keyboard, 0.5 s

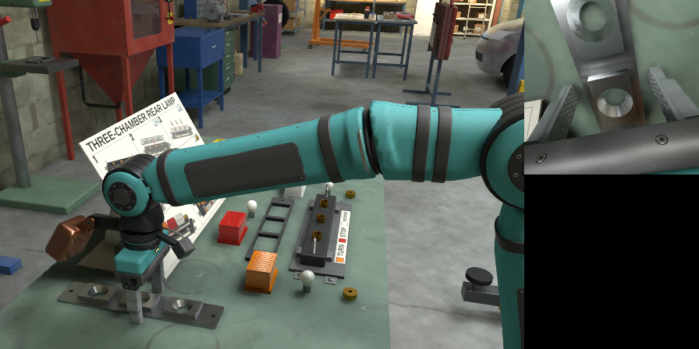R -188 533 676, 0 100 0, -22 0 -98, 76. Camera 546, 1 39 92, 100 -3 0

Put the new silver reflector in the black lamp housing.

> r12 s1 x31
